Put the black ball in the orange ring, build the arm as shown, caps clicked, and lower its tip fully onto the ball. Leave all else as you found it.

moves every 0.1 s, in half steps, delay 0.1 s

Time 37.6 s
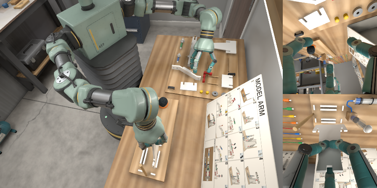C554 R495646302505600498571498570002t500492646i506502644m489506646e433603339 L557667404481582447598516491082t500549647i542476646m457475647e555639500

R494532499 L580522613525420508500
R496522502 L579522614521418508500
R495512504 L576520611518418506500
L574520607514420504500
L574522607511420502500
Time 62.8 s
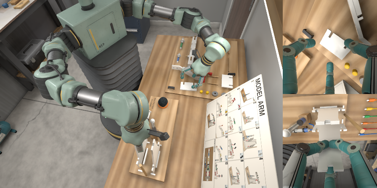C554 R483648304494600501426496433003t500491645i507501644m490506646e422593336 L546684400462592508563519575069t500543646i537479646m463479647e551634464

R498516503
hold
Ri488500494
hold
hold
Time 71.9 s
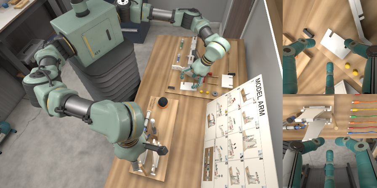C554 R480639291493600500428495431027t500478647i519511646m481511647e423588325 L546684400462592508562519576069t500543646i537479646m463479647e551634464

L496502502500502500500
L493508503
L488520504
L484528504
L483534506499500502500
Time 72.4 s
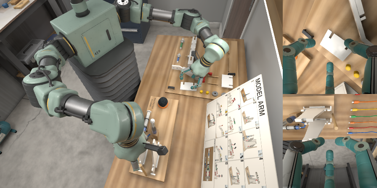C554 R480639291493600500428495431027t500478647i519511646m481511647e423588325 L545687400462592508563519575069t500543646i537479646m463479647e551635464

L484532504
L485530505
L486522503
L489516503
hold
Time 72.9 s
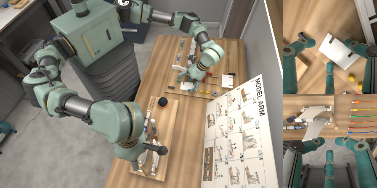C554 R480639291493600500428495431027t500478647i519511646m481511647e423588325 L542693401461592508563520575069t500543646i537479646m463479647e550641465

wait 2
Lt500496500i497502500m504502500
Lt500488500i490506500m511506500
Li490506500
Lt500489500i490506500m510506500
Lt500498500i497502500m504503499
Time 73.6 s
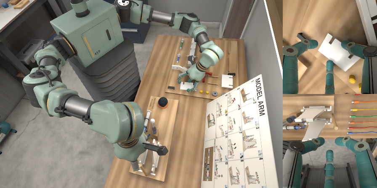C554 R480639291493600500428495431027t500478647i519511646m481511647e423588325 L542694401461592508563520575053t500534646i530483647m470482647e550641465

Lt500495498i494503498m508506497
Lt500491496i491505496m513509494
hold
hold
hold
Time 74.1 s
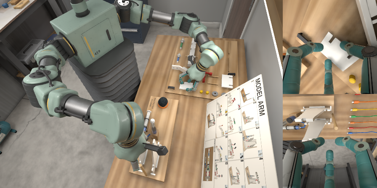C554 R480639291493600500428495431027t500478647i519511646m481511647e423588325 L542694401461592508563520575043t500533646i520489643m475479646e550641465

Lm509512496
hold
hold
R494500515504494498500t500502499i498499499m503499499 L497496501
R490502532510484494500t500506498i493496497m508496497 L497492501
R486504559521470489500t500502499i498499499m503499499 L497484501
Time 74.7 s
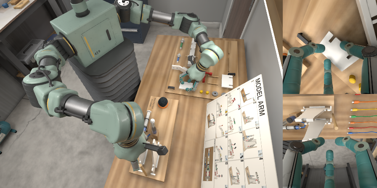C554 R480639292493600501429496430026t500479646i518511646m482510646e421588324 L542694401461592508563520575041t500533646i518490643m476479646e550641465

R483506583529456482500t500505498i494496497m507496497 L496474502
R478508603535448477500t500498502i503501502m497502502 L496460502
R476510614538442471500 L497446501500502500500
R475510616537442469500 L491442499499508502500
R477510617538442464500t500499500 L480444498496518507500
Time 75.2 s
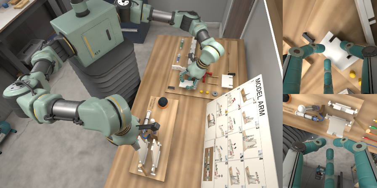C554 R477641311504597523459522412022t500481647i517509646m484509646e405593317 L542687401461592508563520575041t500533646i518490643m476479646e551637465

R477510617535442460500 L462454494492534514500
R478512619533444457500 L448462490489548519500
R478512619532446454500 L440470487486556524500
R478512619530448450500 L437474488483558525500
R476512618529450447500 L435476487481558528500
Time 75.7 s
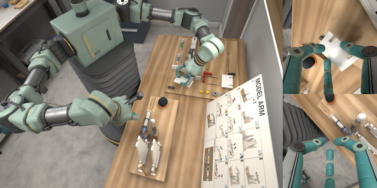C554 R473643334515587547503547412024t500480647i517509647m483510647e394603313 L534679399455588513577531555041t500533646i518490643m476479646e551633461

R479512618528452445500 L433474488478558529500
R479512613527456444500 L433474488477558531500
R480510607524462444500 L433474488476558532500
R484508586518472455500 L433476488475558534500
R489506561512480468500 L433476488474556536500
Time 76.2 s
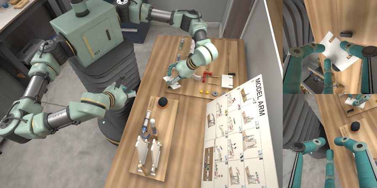C554 R469646359526567570551552431024t500480647i517510647m483510647e385620311 L520674396445580522583554512041t500533646i518490643m476479646e549631454

R496502535507488481500 L434476486472552535500
R497500517 L435476487471548536500e483510458
L435476487471548536500e481514461
L434476489468548539500e481516458
L433474488466548541500e478518459
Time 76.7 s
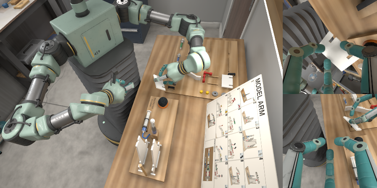C554 R467647367529559576565546440024t500480647i517510647m483510647e382626312 L504668393434569531559573465041t500533646i518490643m476479646e545633444

L430474489465546542500e478514459
L430474489465544542500e476516458
L433476488464542544500e475516460
L436478490465540542500e473518459
L441478490468534539500e475518464
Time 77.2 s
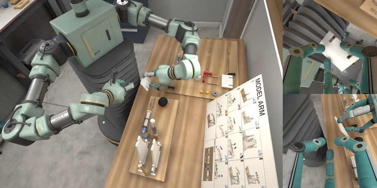C554 R467647367528559576565546440024t500480647i517510647m483510647e382626312 L489663390427556539518571432040t500533646i518490643m476479646e540637436

L453482493472526532500e479514469
L465486496478518524500e485512479
L479492499489510514500e489508487
hold
L498496503499502502500
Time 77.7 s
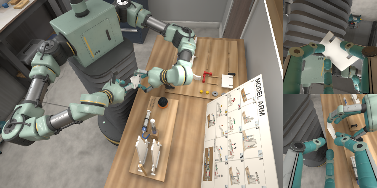C554 R467647367529559576565546440024t500480647i517510647m483510647e382626312 L481660388423548543494560420040t500533646i518490643m477479646e538640432

L500496504
hold
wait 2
R502498504 L500498504
R504498505
hold
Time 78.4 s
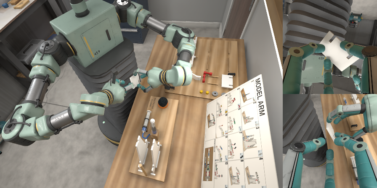C554 R467647367528559576565546440024t500480647i517510647m483510647e383626312 L481660388423548543492560420040t500533646i518490643m477479646e537640432

L500498504
hold
hold
R499496509496504502500
R501496517492506505500
R504498528489510507500
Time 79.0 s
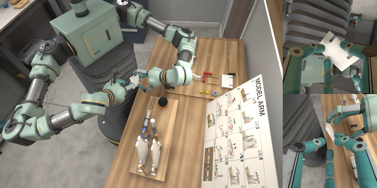C554 R468647367529559575564546439024t500480647i517510647m483510647e383626311 L481660388423548543492560420040t500533646i518490643m477479646e537640432

R508502537485510510500
R511512544488510509500
R514520543491506507500
R512522538495504504500
R510520529
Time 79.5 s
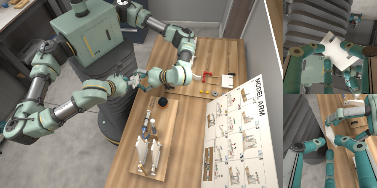C554 R470649374530567568557544431024t500480647i517510647m483510647e387623311 L481660388423548543492560420040t500533646i518490643m477479646e537640432

R507514520
R503508514
hold
hold
hold
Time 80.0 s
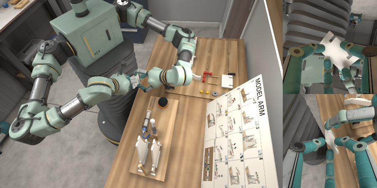C554 R471652378530568567557544430024t500480647i517510647m483510647e390624312 L481660388423548543492560420040t500533646i518490643m477479646e537640432

Rt500505500i496498500m505497500
hold
Rt500505500i495498500
Rt500505500i495498500m505497500
Rt500505500i495498500m505497500
Rt500505500i495497500m505497500
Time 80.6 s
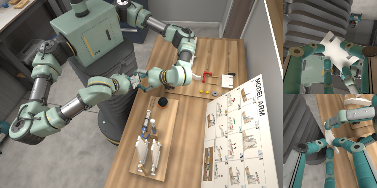C554 R471652378530568567557544430013t500486647i513507647m488507647e390624312 L481660388423548543492560420040t500533646i518490643m477479646e537640432

R501498503t500505500i500499500
Rt500506499m501500499
Rt500507499
Rt500504498i493496497m506497497
Rt500507496i486492493m512493494
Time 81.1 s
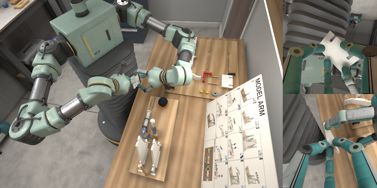C554 R471652378530568567557544430006t500492647i513508648m491505647e390624312 L481660388423548543492560420040t500533646i518490643m477479646e537640432

Rt500511493i480489489m517490490
Rt500512492i480489488m516491489
hold
hold
Rm515492490
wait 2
Lt500492498i502499501m507508497
Lt500499499i509495502m500504499
Lt500506500i516491503m491499500
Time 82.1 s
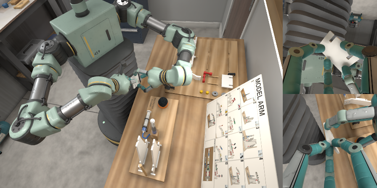C554 R471652378530568567557544430002t500492646i511506647m494502645e390625312 L481660388423548543492560420041t500533646i518490643m477479646e537640432

Lt500509500i517490503m488497500
Lt500509501m486497501
Lt500505501m491500501
Lm496501501
hold
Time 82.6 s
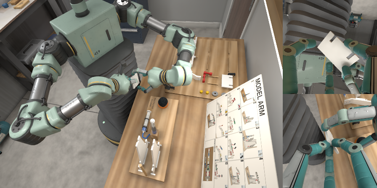C554 R471652378530568567557544430002t500492646i511506647m494502645e390624312 L481660388423548543492560420069t500543647i536479646m463478647e537640432

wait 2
L501496503
L507492500
L517486494
L526480488
L536474482
L541470478
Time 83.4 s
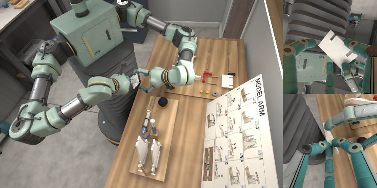C554 R471652378530568567557544430002t500492646i511506647m494502645e390624312 L483658387423548543492560420069t500543647i536479646m463479647e538637431

L536474482
L525480489
hold
L504494500
hold
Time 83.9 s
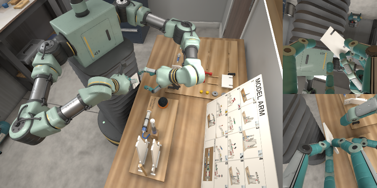C554 R471652378530568567557544430002t500492646i511506647m494502645e390624312 L490654383423548543492560420069t500543647i536479646m463479647e537629428

hold
hold
B500500499
L497498505 B496504492
B490511478
B483519463
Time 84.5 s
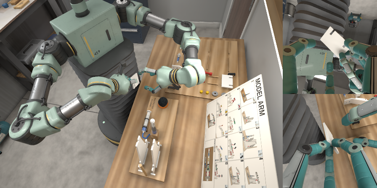C554 R471652378530568567556544430002t500492646i511506647m494502645e389624312 L490654382424548544492560420069t500543647i536479646m463479647e537629428

B477527449
B472533439
B469536431
B468538428
B468538428
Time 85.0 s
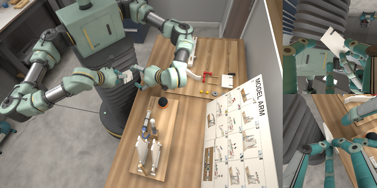C554 R459652389542568560542544420002t500492646i511506647m494502645e366624339 L479654389433548557477560423069t500543647i536479646m463479647e534629425

B470535432
B473531440
B478525451
B484518465
B492510481
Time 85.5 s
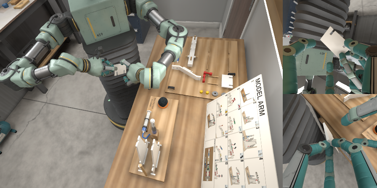C554 R447652403555568548522544413002t500492646i511506647m494502645e345625377 L466654400449548571459560431069t500543647i536479646m463479647e527629420

hold
hold
hold
hold
hold
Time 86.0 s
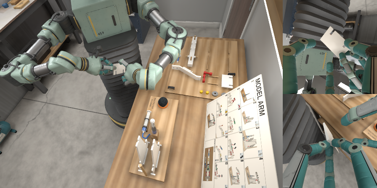C554 R446653404557568547519545413002t500492646i511506647m494502645e343625382 L465654400451548573457560432069t500543647i536479646m463479647e527629420

hold
hold
hold
hold
hold
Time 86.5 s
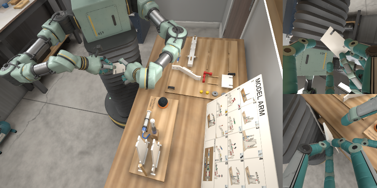C554 R446652405557568547519544412002t500492646i511506647m494502645e343624382 L465654400451548573457560432069t500543647i536479646m463479647e527629420

hold
hold
R494498487500506500500 L508498495500492496500
R487498464501514498500 L515500483499482490500
R473498428503528495500 L531504460501464479500
